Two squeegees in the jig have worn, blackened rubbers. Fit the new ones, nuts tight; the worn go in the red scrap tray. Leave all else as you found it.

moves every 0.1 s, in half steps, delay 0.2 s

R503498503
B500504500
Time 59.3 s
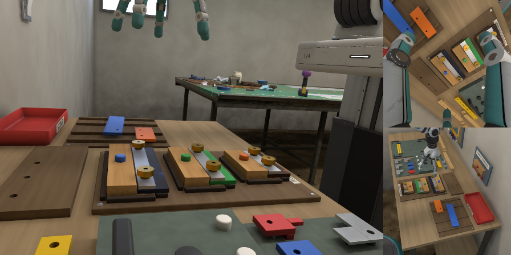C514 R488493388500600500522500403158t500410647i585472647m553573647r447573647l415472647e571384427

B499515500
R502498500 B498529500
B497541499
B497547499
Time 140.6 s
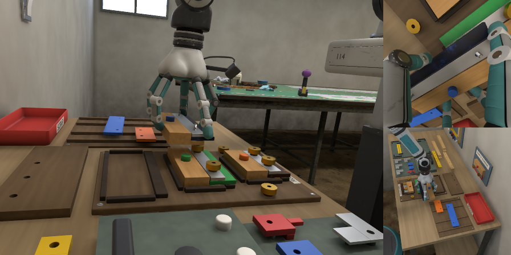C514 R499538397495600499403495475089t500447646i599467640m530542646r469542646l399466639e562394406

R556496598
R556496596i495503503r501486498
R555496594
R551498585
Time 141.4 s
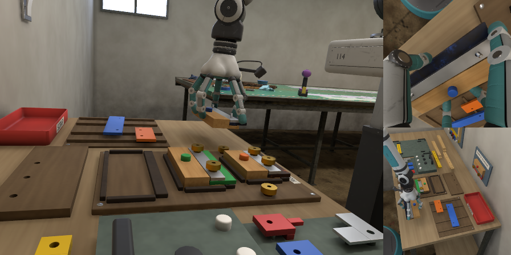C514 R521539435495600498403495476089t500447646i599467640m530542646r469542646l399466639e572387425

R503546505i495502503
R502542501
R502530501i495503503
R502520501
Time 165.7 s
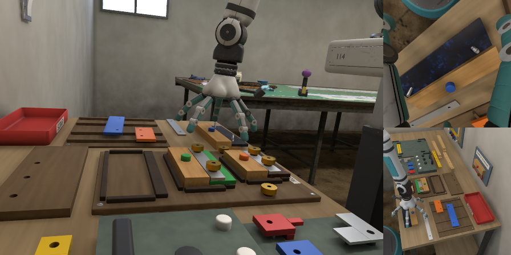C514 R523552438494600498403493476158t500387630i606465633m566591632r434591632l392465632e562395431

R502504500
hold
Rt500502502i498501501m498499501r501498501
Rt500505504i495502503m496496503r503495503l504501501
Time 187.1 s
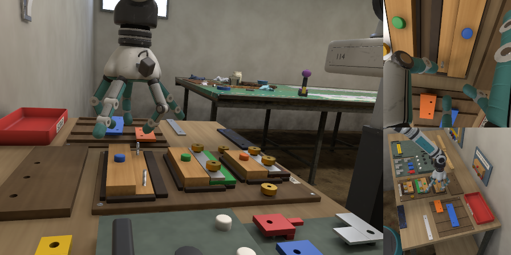C514 R475540386500600499421500561059t500463639i613463629m522531639r478530639l387463629e549409402

R471500585500600500500
R471500585502600500500
R471500585502600500500
R471500585500600502500
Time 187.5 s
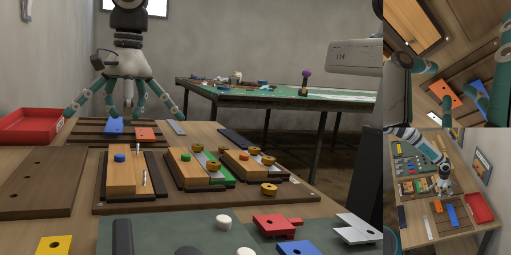C514 R467541407500600499493501600059t500463639i613463629m522531639r478530639l387463629e545413413

R471500585500600502500
R473498585500600500500
R474500580500598500500
R476500572500588500500
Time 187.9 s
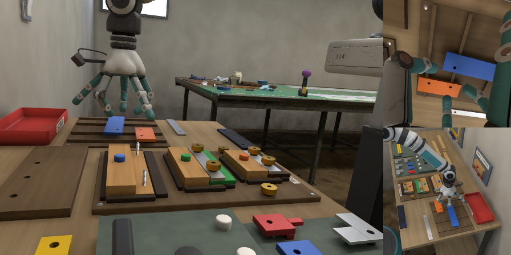C514 R461541425500600500563500577059t500463639i613463629m522531639r478530639l387463629e542418422

R479502560500572500500
R486506544502550500500
R492508527502530501500
R497506513500514502500
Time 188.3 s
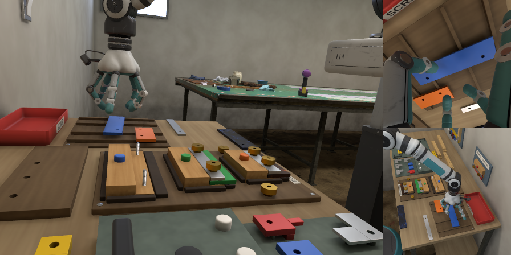C514 R455542440500600499596500527059t500463639i613463629m522531639r478530639l387463629e540424428

hold
hold
hold
hold
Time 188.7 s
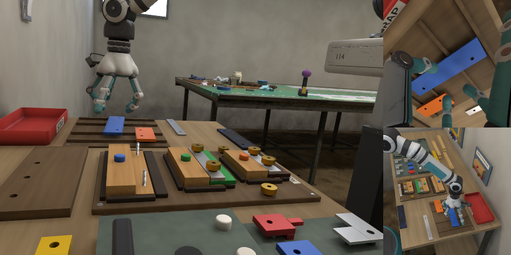C514 R454543443500600500598500518059t500463639i613463629m522531639r478530639l387463629e540425429

hold
R503498497
hold
hold
R502498500
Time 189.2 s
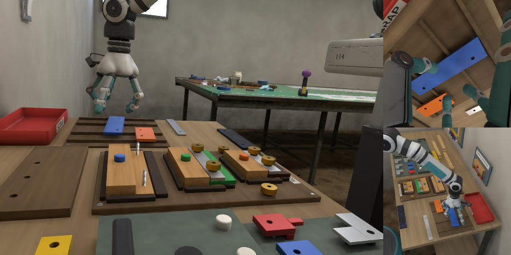C514 R455543442500600500598500518059t500463639i613463629m522531639r478530639l387463629e540425429

hold
R502500500
R500512500
R500524500
R500532500
R500532502502502500500
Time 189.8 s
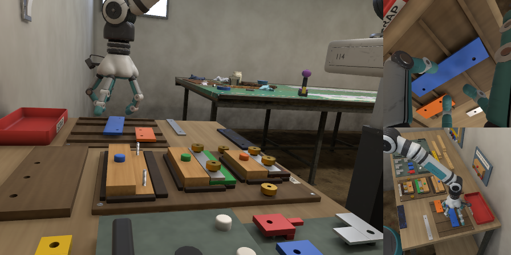C514 R454545442500600500598500518059t500463639i613463629m522531639r478530639l387463629e539425429

R502530501
R502524500500500500500t500502498m499498498r502498498
R502514500t500506494m497496494r504496494
R502508500t500509494m495493494r505493494
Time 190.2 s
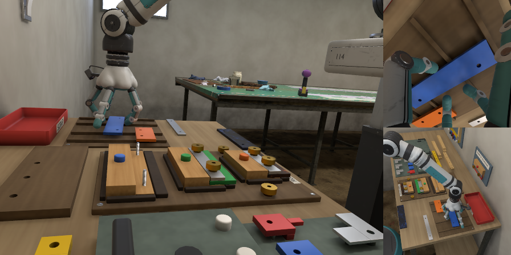C514 R454553442500600500598500518059t500463639i613463629m522530639r478530639l387463629e537431429

R502504500t500510496m494492496r506492496
R502504500t500505499m498497498r502497498
Rt500496504m500500499r500500499
R502506501t500498502i495502504m499498498r501498498l505502504
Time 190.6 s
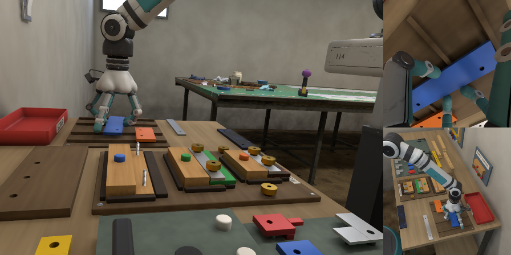C514 R454554442500600500598500518047t500470635i613463629m518526634r482526634l387463629e537432429

Rt500500501i494502505l506502505
Rt500504496i494502505m499497498r502497498l506502505
Rt500505495i494502505m499497499r502496499l506502505
R500498500i494502505l506502505
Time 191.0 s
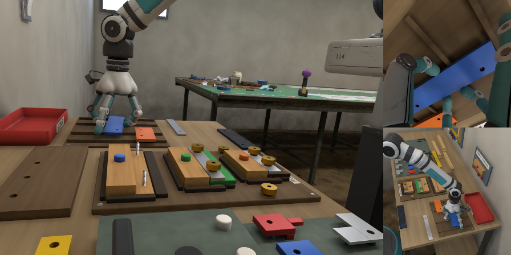C514 R454555442500600500598500518048t500467636i608465633m518525633r482526633l392465633e536433429

R500486500i494502504l506502504
R502476500i494502504r501496499l506502504
R502462500t500503498i494502504l506502504
R504456499500498500500i494502504l506502504
